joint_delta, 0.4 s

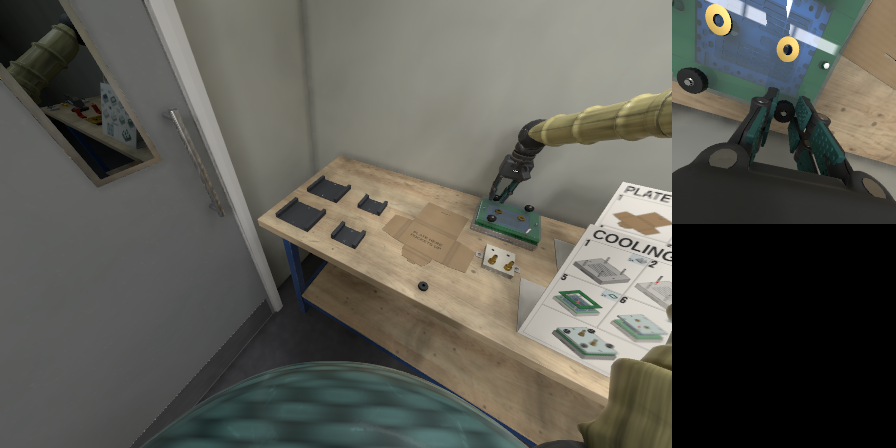R joints 129 39 12 72 -39 -61 24, 844 -589 83, 1 0 -100, 46 89 0, 24. Torso joints 595. Base. Camera 132 2 597, 72 3 -70, 4 -100 0

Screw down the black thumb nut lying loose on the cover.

R511434398500627537977493 B500500500
